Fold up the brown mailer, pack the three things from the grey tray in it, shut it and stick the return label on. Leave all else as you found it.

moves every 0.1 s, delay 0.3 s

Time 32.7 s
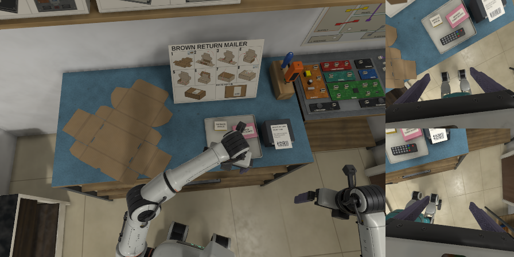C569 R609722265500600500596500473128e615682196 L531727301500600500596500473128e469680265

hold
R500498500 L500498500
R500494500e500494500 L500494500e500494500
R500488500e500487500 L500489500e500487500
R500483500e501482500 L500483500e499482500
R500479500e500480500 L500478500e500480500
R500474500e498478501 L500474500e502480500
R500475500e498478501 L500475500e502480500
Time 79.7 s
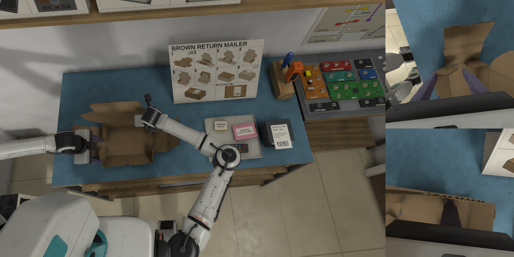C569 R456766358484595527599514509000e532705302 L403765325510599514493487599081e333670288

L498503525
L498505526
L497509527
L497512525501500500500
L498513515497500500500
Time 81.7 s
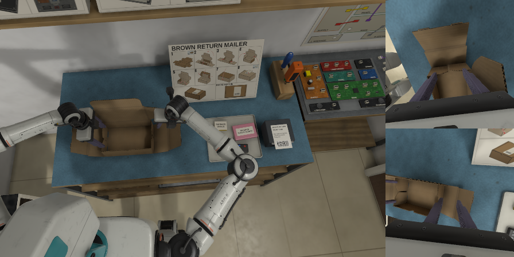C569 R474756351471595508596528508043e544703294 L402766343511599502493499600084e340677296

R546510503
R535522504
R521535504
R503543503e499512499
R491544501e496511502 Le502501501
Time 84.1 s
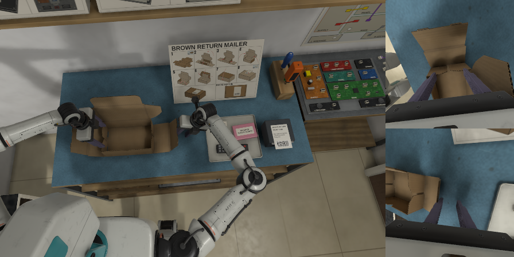C569 R488777349458591498591542506042e552712285 L402766343511599503493498600086e340676296

R461489498510507507500
R463495498512508505500
R465500498512508503500
R470504498512508500500
R481509498512507496500
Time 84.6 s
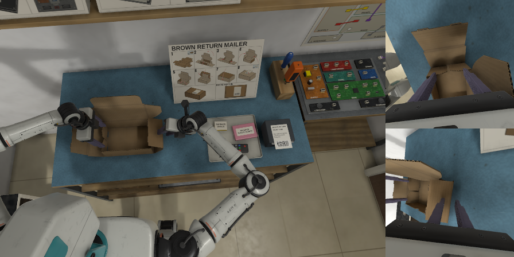C569 R467766347444582515583556506028e555713282 L402766343511599503493498600086e340676296

R492512499512507492500
R498514500510506487500
R498516500508504485500
R498515500508503483500e481504519
R498514500508503483495
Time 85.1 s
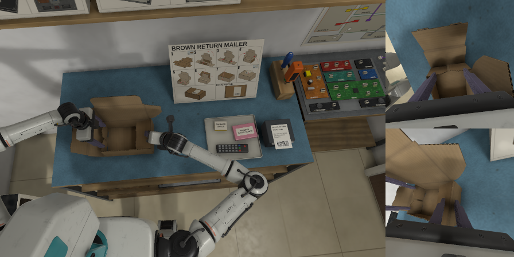C569 R455766346451576543585552507029e554715282 L402766343511599503493498600086e340676296

R499513501507502483500
R500514502507501483500
R501514502508501483500
R502513501509501485500
R503512501505501490500
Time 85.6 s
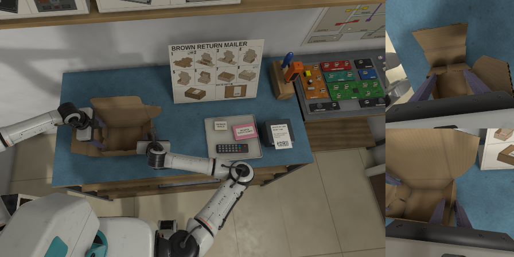C569 R454770345478577559597523507029e543718292 L402766343511599503493498600087e340676296

R504511502501501495482
R506509502
R506506502
R505503502498500499500
R504500502
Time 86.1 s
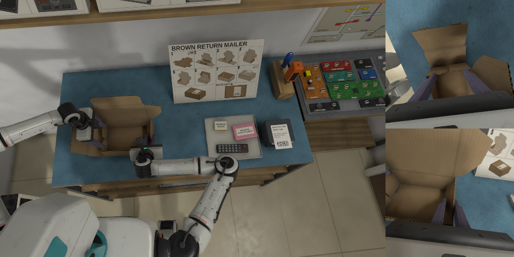C569 R455774345495572570600500507020e533721297 L402766343511599503493498600087e340676296

R504498502
R504497502
R504498502
hold
hold
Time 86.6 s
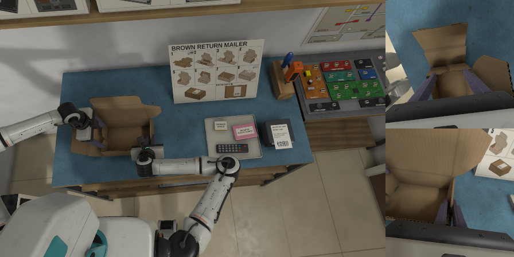C569 R455774345494573568600501508014e534720297 L402766343511599503493498600087e340676296

hold
hold
hold
hold
hold
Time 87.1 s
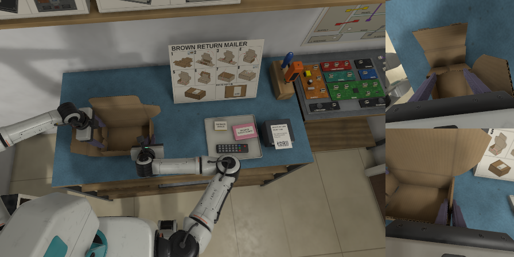C569 R456773345494573568600501508012e535720297 L402766343511599503493498600087e340676296

hold
hold
hold
R503500502500501499497
hold
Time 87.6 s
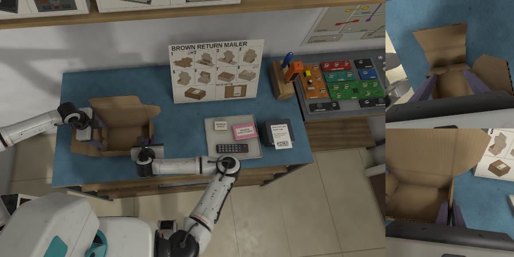C569 R456773345494573568600501508011e535720297 L402766343511599503493498600086e340676296

hold
hold
hold
hold
hold
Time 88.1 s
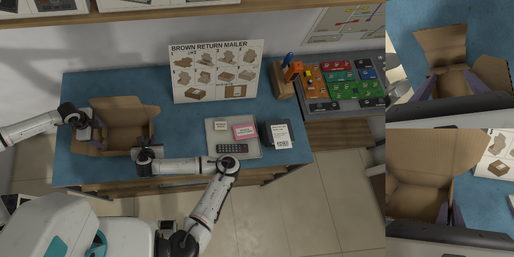C569 R456773345495573568600500507010e534720297 L402766343511599503493498600086e340676296

hold
hold
R502501502500500500505
R502502503
R501503504
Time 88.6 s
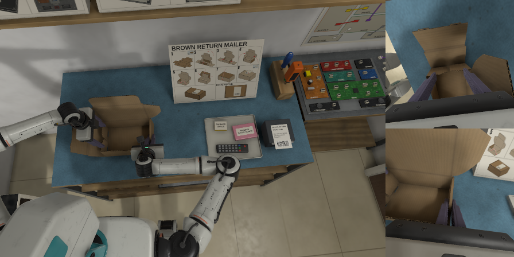C569 R456773345495573568600500507010e534720297 L402766343511599503493498600086e340676296

R501504504500500499500
R501505503
R502505502
hold
hold
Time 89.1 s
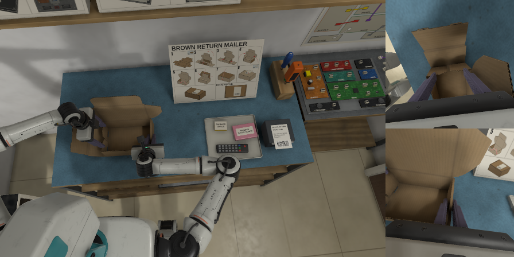C569 R456773346495573569600500508015e534720297 L402766343511599503493498600087e340676296

R501503502499500500491
hold
hold
hold
hold
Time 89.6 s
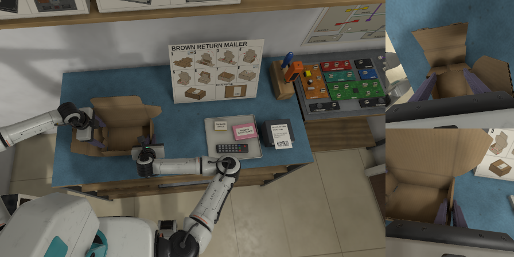C569 R456774346494573568600501508015e535720296 L402766343511599503493498600087e340676296

R501501502500500499500
hold
hold
R500499501
R500498501
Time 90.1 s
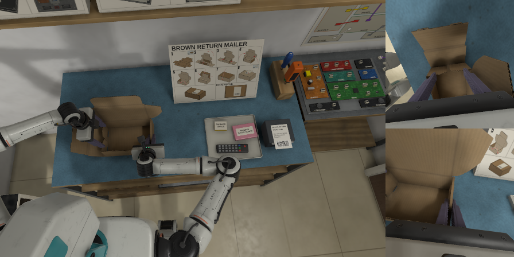C569 R456774346494573568600500508010e535720296 L402766343511599503493498600086e340676296

R500498501
R500497502
R501497502
R501498501
R501499501
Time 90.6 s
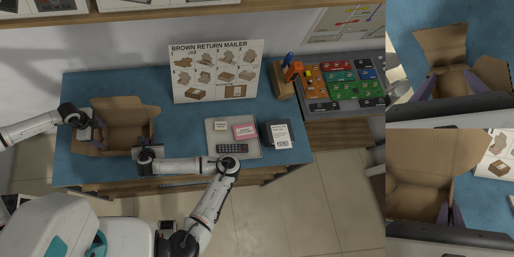C569 R456774346495573568600500508009e535720297 L402766343511599503493498600086e340676296

hold
hold
L505496495502517501500
L513481492505535502460
L524477496507542502460
L532484501507543503460
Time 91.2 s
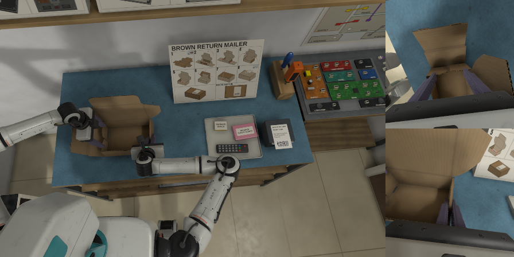C569 R456773346495573569600499508009e534720297 L402766343511599503493498600086e340676296

L537492505506543503500e527499512
L540495508506542502460e530500512
L543497510506540502460
L546499512506538502466
L549501515505531501500
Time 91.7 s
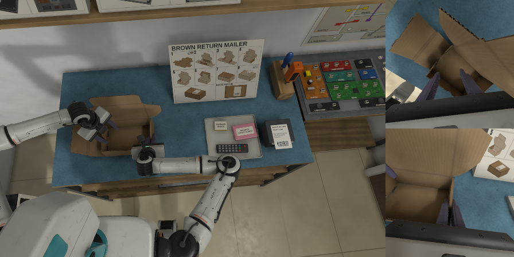C569 R456773346495573568600499508009e535720297 L416758342509599506563490577053e348674299

L550503518504524501500
L549504519503519501500
L546506517503516500500
L528510511503510500500
L509515505
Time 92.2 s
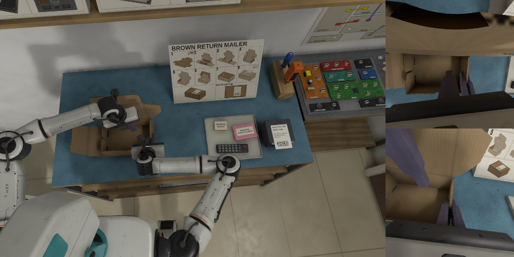C569 R456773346495573568600499508009e535720297 L441757350510599508597488522000e371679305

R499502500 L499517502
R499503500 L499517500
R500502501 L500517500
R500501501 L500519499
R500501501 L500521499
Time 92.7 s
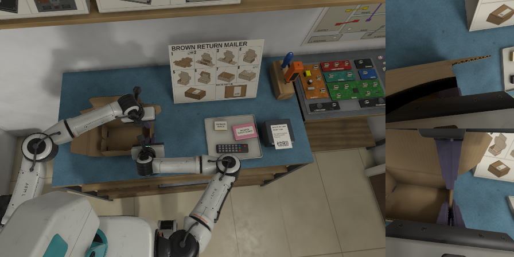C569 R456774346495573568600499508009e535720297 L454763354511599509599488506000e385686306

R500501501500500500504 L500522499
hold
hold
hold
L498522499
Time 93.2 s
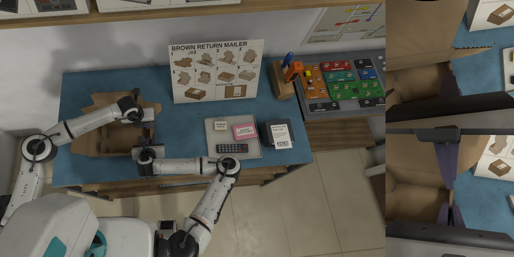C569 R456774346495573569600500508009e535720296 L454764354513599511599487506000e384687306

hold
hold
R500502502
hold
R500502502499500500500
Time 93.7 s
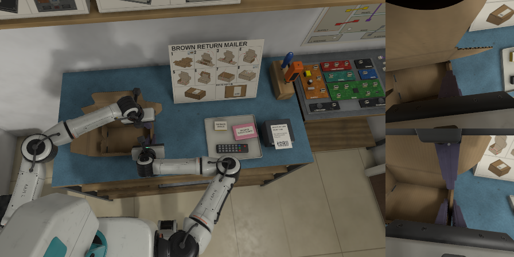C569 R456774346495572569600500508013e535720296 L454764355513599511599486506000e384687306

hold
hold
R500501502500500500494
hold
R500502502
hold
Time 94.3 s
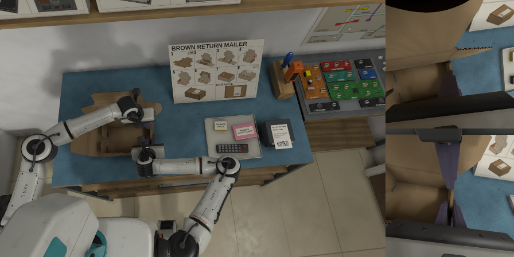C569 R456774346495573568600500508013e535720296 L454764355513599511599486506000e384687306

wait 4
R501503502
hold
hold
R501503502499500499510
L500523500
hold
hold
hold
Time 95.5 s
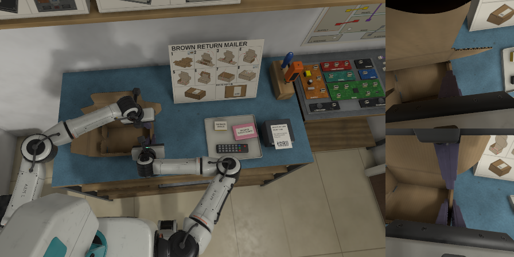C569 R456774346494573568600500508011e535720296 L454764354513599510599486506000e384687306

R500502503500500500492
hold
hold
hold
hold
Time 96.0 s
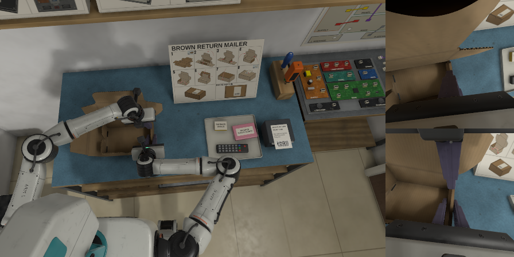C569 R456775346494573568600500508021e535721296 L455764355513599510599486506000e385687306

hold
hold
R500502502500500500487
R500503502
hold
hold
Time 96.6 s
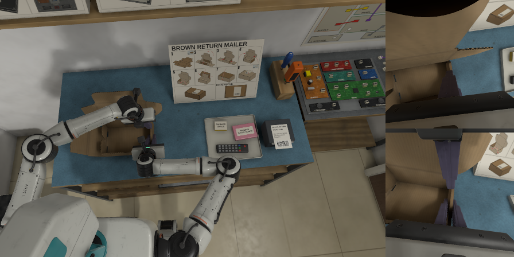C569 R456775346494573568600500508013e535721296 L455764355513599510599486506000e385687306

hold
R500504502
hold
R500505502
hold
hold
R500502502500500500500
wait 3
R500502502500500500500
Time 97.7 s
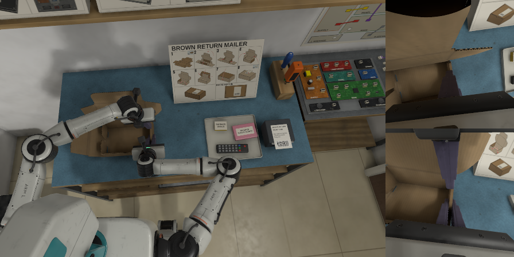C569 R456775346494573569600501508009e535721296 L454764355513599510599487506000e385687306

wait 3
R500502502500500500510
R500504502499500499504
R500505502
hold
R501504503500500499500
hold
R500503502
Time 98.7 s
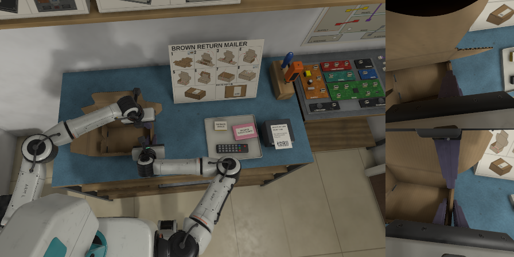C569 R456775346494573568600501508016e535721296 L455764355513599510599486506000e385687306

hold
hold
R500503504 L498514499
R499504507 L498505499
R500504506 L499497499
R501503502 L500491499
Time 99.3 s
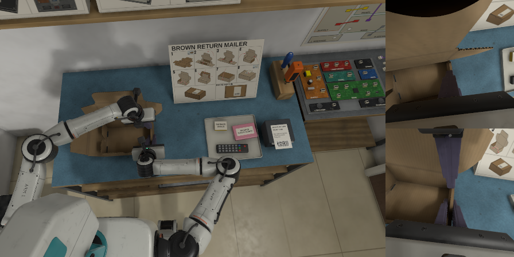C569 R456776346494573569600500508013e535721296 L454764355513599510599486506000e385687306

R501503500 L500492500
hold
hold
R500501500500500500493
R500501500500500500493
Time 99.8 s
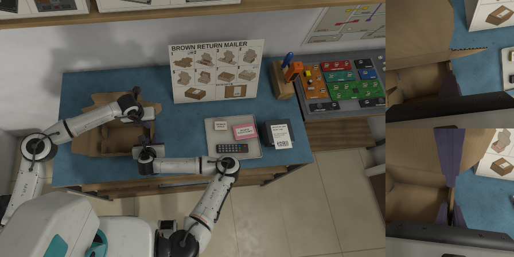C569 R456777348494573569600500508013e535721296 L454762354511599510599488506000e385686306

R500501500500500500493 L500500500
hold
hold
hold
hold
R500500500
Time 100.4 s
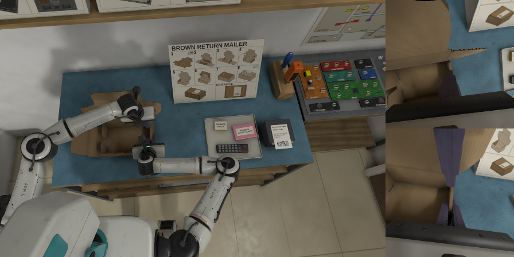C569 R456777348494573569600500508009e535721296 L454762354511599510599488507000e385685306

R500499500
R500498500
R500497500
R500496500
R500497500
hold
R500499500
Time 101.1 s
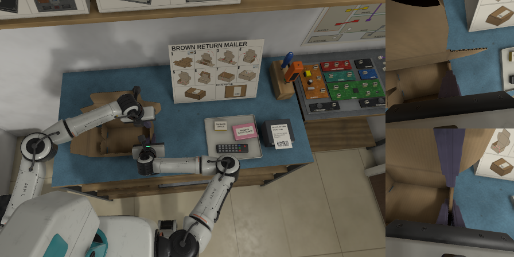C569 R456777348495573568600500508009e534721296 L454762354511599510599488507000e385685306

hold
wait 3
L500500499
R500500499
hold
hold
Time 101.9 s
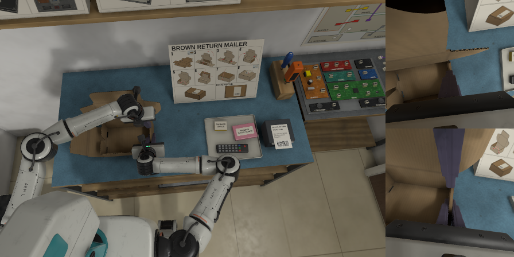C569 R456776348495573568600500508009e535721297 L454762354511599510599488507000e385685306

hold
L500504500
R500501500 L500508500
R500502500 L500510500
R500501500 L499511500
R499500500 L499513499
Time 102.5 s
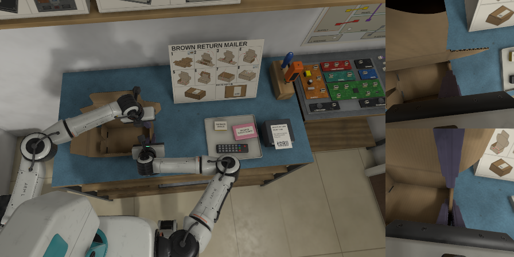C569 R456776347495573568600500508009e535721296 L454762354511599510599488507000e385686306

R499501501 L499516499
L499518500
R499501501 L500520500
L500521500
hold
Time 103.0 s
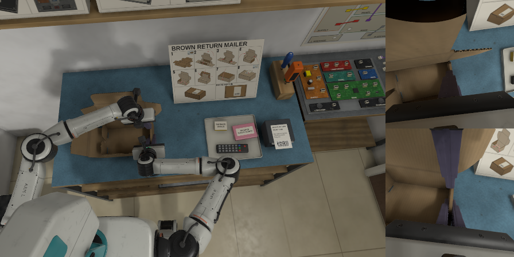C569 R456777347495572569600500508009e535721296 L454764354512599510599487507000e384687306

hold
L499521500
hold
hold
hold
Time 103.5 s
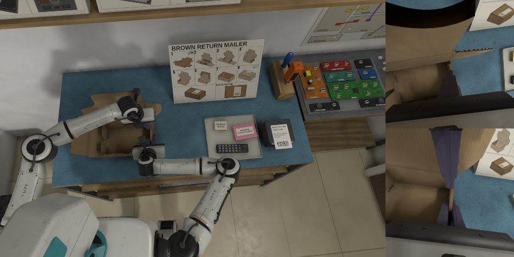C569 R456777347495572569600500508009e535722296 L454764354513599510599487507000e384687306

hold
hold
hold
hold
hold
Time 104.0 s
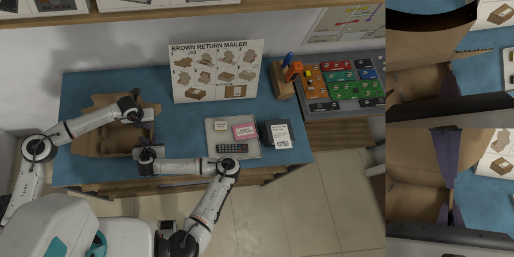C569 R456777347495572569600500508009e535722296 L454764354513599510599486507000e384687306

R499501501499500500495
hold
hold
hold
hold
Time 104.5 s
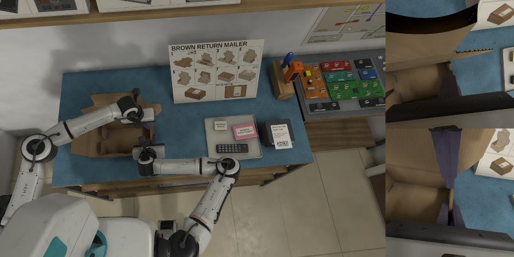C569 R456777347495573569600500508009e535722296 L454764354513599510599486507000e384688306

R499502501499500500510
R499502501499500500504
hold
hold
R501503501
L499521500
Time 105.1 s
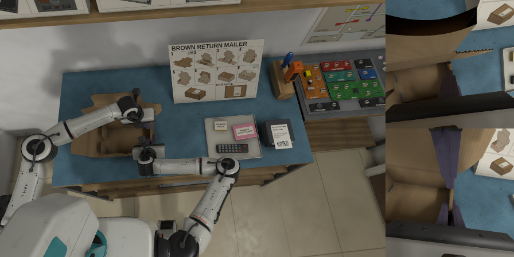C569 R456777347495572569600500508013e535722296 L454765354513599510599486507000e384688306

hold
hold
hold
hold
R501504503
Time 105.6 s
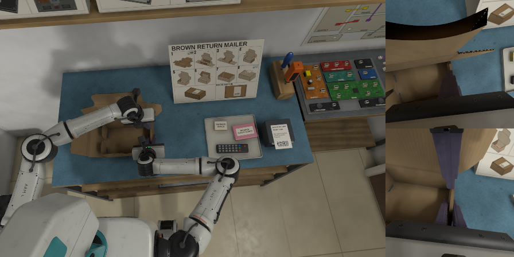C569 R456777347495573568600500508013e534722296 L454765354513599510599486507000e384688306

hold
hold
hold
L499520500
hold
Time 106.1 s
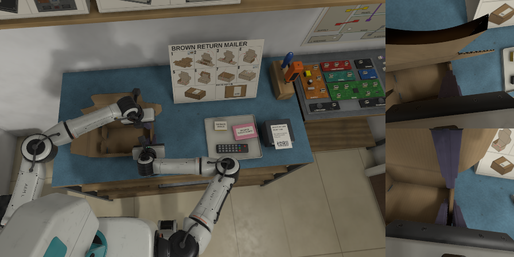C569 R456778347495573568600500508013e534722296 L454765354513599510599486507000e384688306

L498518500
L494501499
L488482497499500501540
L473475495499500498540
R500499499500500500494 L458481492500500496540
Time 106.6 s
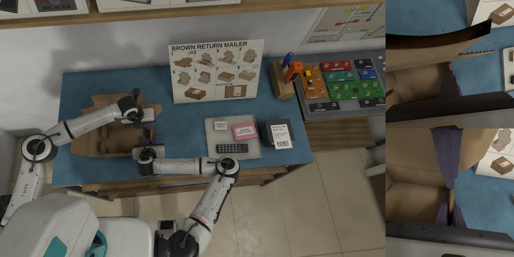C569 R456778347495573568600500508013e534722296 L454765354513599510599486507000e384688306

L450492490499501496540
L450498490498501495529
L449500490498500495500e445498485
R500501500 L448500490498500496500
L449499490498501496500
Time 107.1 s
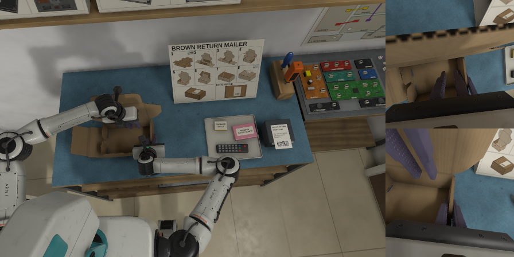C569 R456778347495573568600500508013e535722296 L437757351517598509598483507035e363682305

L450500489498501496500
L449501489498500495500
L449500490498500495500
L449500490498501496500
L450500491498501496500e470505470
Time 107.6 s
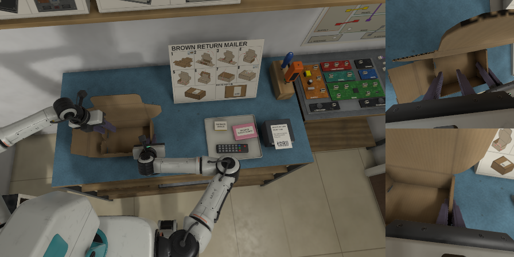C569 R456778347494573568600500508009e535722296 L409756346526596506596474506043e334683294

L450501491498500497500
L449502492498500498500
L448505493499500498500
L449508495
L458519497
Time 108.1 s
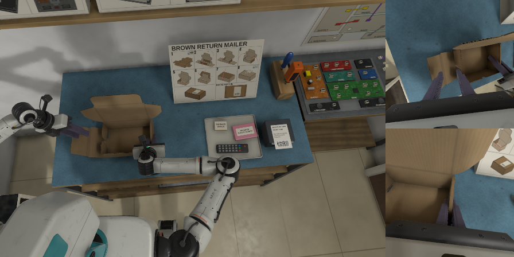C569 R456778347494573568600500508009e535722296 L381756340534594504594465507043e315688277

L471532499
L491543500e501511503
L507546501e504511509
L509530501e504507508
L504511500
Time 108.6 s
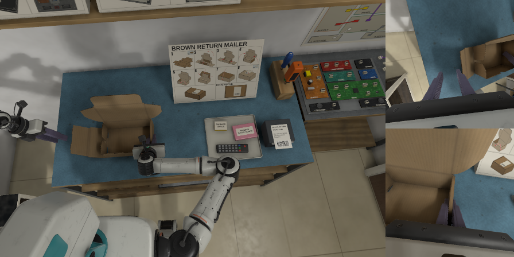C569 R456778347495573568600500508009e535722296 L358765338537593503593463507043e307694266

hold
hold
L523500502500500496500
L546498503501499492500
L548488503503498491500
